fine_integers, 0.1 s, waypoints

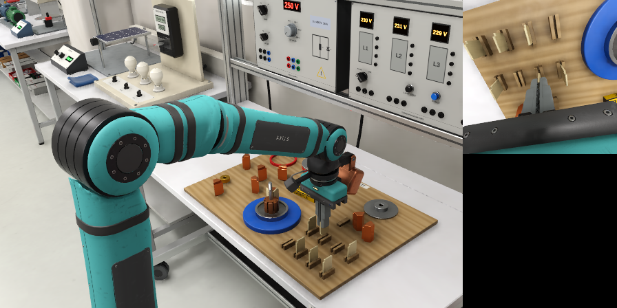R 594 178 76, 0 0 -100, -15 99 0, 2. Camera 30 -612 796, 35 81 -47, 90 -44 -9
59401,17806,7597,2405,-31319,-16,227

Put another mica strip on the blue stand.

59045,18693,12881,2283,-31375,-50,37
